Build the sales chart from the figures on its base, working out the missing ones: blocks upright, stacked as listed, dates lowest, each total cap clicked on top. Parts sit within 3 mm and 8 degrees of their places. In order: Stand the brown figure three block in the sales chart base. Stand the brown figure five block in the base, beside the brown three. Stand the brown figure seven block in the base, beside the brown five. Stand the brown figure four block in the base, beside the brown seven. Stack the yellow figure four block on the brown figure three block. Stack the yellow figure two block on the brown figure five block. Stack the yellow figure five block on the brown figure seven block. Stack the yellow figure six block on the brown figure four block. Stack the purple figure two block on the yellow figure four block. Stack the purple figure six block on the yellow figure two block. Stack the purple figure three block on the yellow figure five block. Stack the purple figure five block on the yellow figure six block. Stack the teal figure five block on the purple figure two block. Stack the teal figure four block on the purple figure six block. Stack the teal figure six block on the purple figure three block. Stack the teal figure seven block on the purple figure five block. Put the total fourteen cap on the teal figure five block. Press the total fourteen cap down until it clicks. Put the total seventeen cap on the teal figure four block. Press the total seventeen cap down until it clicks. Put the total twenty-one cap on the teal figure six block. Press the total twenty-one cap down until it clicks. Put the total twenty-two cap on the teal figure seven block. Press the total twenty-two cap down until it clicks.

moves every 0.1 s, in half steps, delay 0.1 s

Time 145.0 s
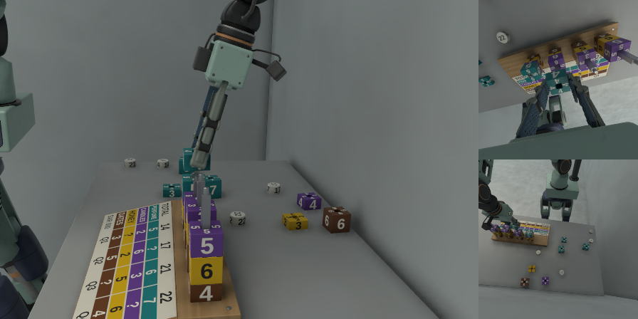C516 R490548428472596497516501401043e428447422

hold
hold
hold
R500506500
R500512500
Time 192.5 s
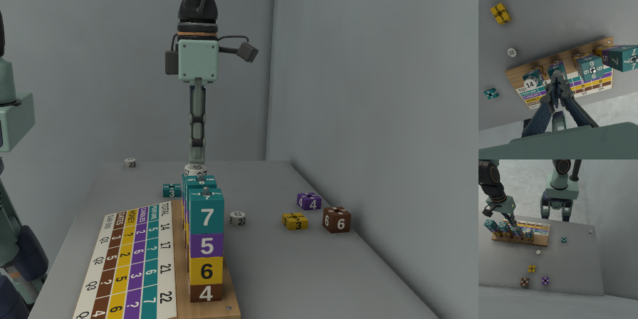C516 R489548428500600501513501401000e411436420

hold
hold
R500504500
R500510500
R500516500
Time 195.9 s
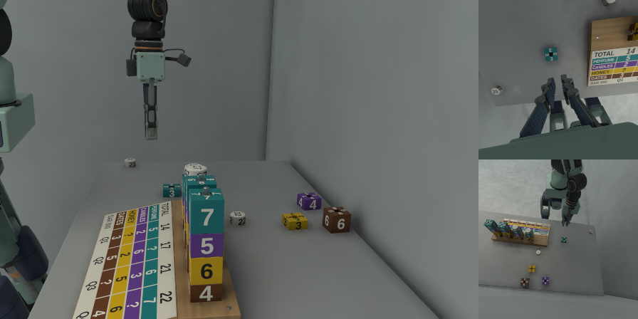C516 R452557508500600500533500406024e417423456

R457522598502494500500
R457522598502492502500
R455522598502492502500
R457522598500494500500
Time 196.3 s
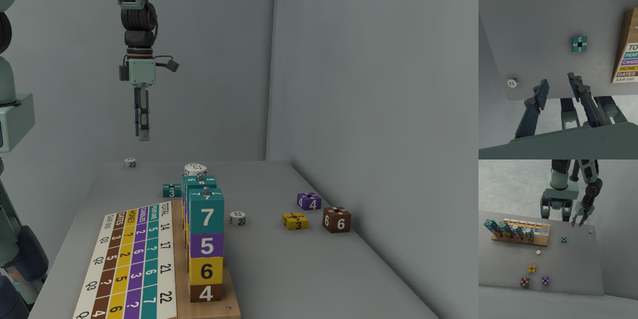C516 R440562532499600500538500408048e426428474

R457524598500494500500e529530578
R455526598502492500500e527536578
R458530594502492500500e521538578
R460532590502494500500e515538579
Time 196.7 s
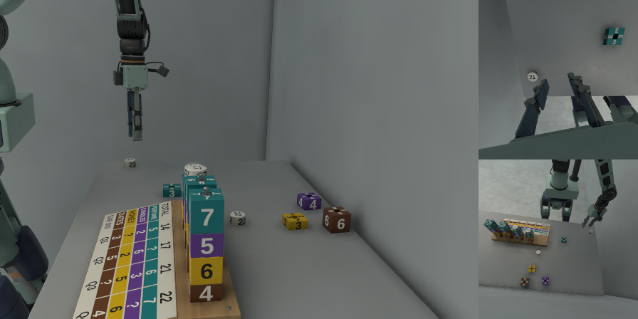C516 R431568553499600499543500410048e432435492

R465534577502494500500e510538571
R471534561
R482532542502498500500
R490526525502498500500
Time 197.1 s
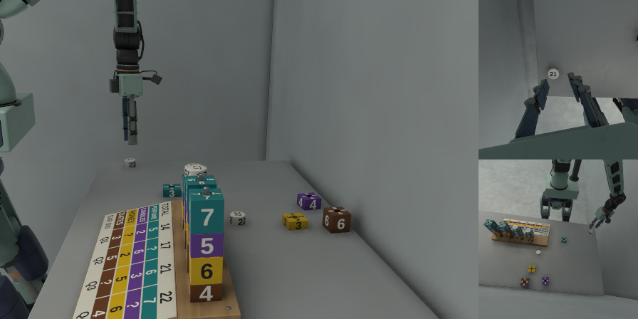C516 R425575566499600499545500411048e433442503

R495516510
R498508502
hold
hold
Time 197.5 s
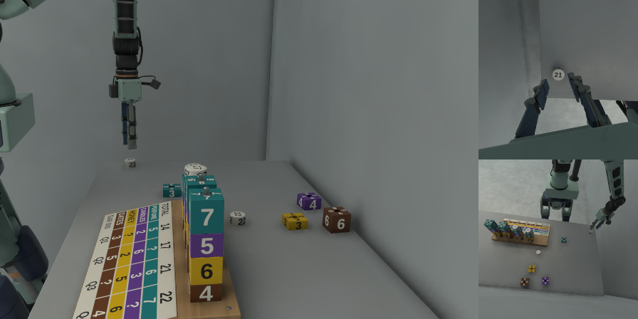C516 R424578568500600500546500411048e434444508

hold
R500506500
R500514500
R500532500
R500548500
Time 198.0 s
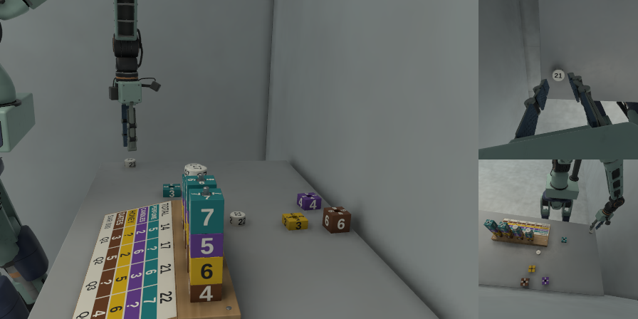C516 R424580568499600500546500411048e434445508

R500556500
R500552500500500500474
R500532500e509522513
R500516498
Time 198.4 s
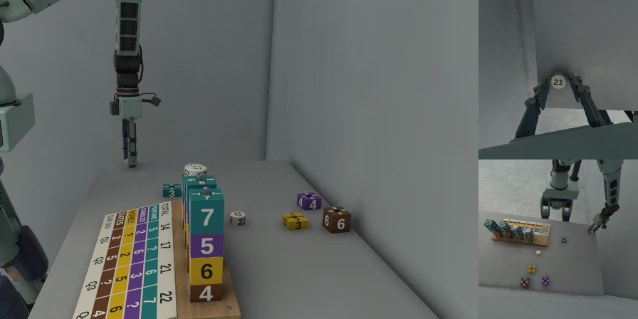C516 R424592568499600500546500411038e436453515

hold
hold
hold
hold
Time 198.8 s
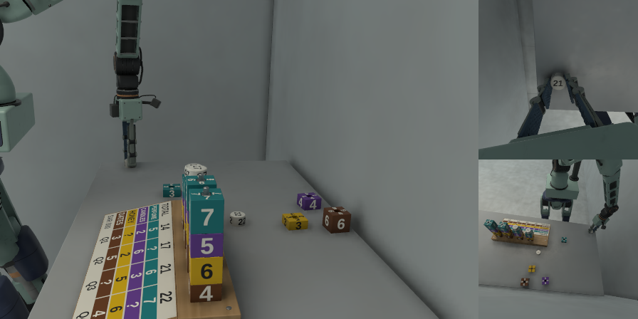C516 R424592568499600500546500411031e436453515

R500500500
R502494498
R503476492
R505456484500498500500
R513440467
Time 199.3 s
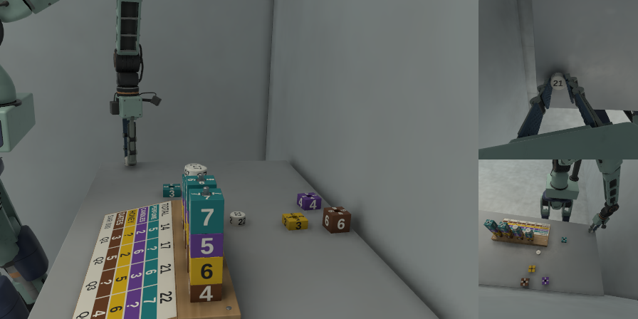C516 R424587566500600500547500411031e436449511

R523434446
R532434427500498500500e496448410
R536442414500496500500
R540452406498496502500
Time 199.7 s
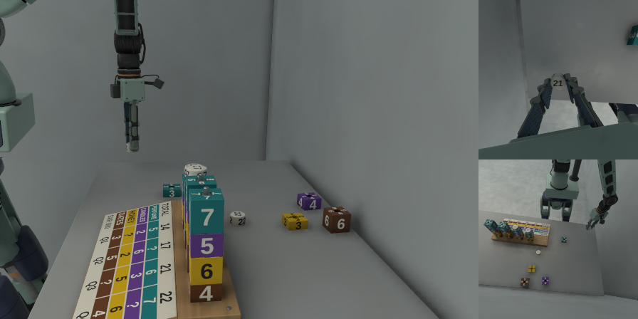C516 R431573552500600501548501412031e434437493

R541460402498496502500
R543466400498496500500
R541470398498496500500e474472412
R541474400498496500500e472478414
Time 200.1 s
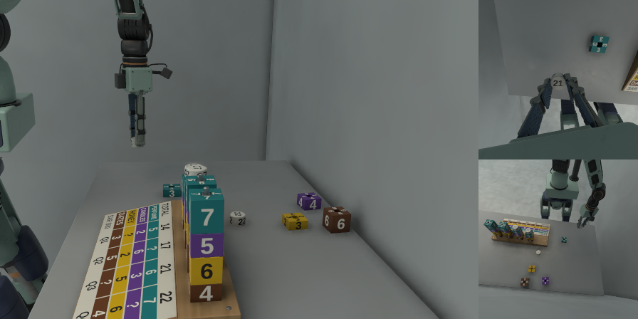C516 R439566533500600501550501414031e430430478

R543474398498496500500e467480419
R543474398e463482423
R543474398498496500500e461484427
R541476398e460488433
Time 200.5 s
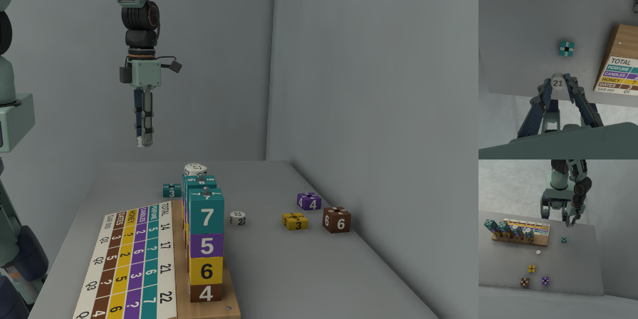C516 R449560508499600501553501415031e420425455

R541476398500496500500e458492438
R543476398e459496441
R543474400498496500500e463500445
R541474400e467502449
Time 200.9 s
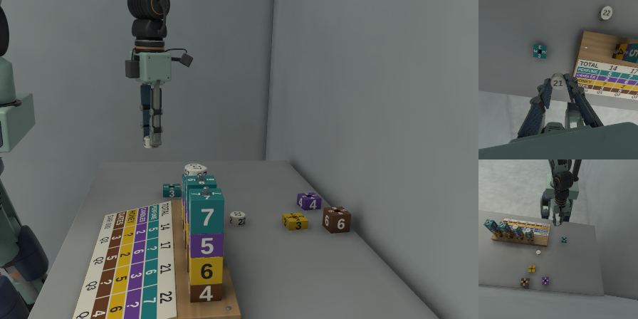C516 R459554486499600501556502417031e411424442

R541474400498496498500e470504453
R543476398498496498500e472508454
R543476398498496500500e476514456
R543474398498496500500e480516458
